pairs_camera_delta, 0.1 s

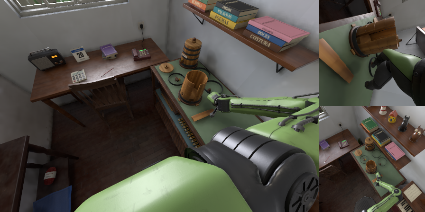R 380 -22 755, 55 28 79, -39 -74 54, 33, tips 14 14 124, 15 80 125, 7 44 74, -10 40 66. Base. Camera 1549, 0 -54 -84

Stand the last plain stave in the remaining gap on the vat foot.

position x=+7 y=+3 z=-2 rotation rx=-0.5 ry=+0.5 rz=+2.7 grip=+1 thumb thumb_x=+0 thumb_y=+0 thumb_z=+0 index index_x=+0 index_y=+0 index_z=+0 middle middle_x=+0 middle_y=+0 middle_z=-1 ring ring_x=+0 ring_y=+0 ring_z=+0 | base forward=+0 left=+0 turn_left=+0.0
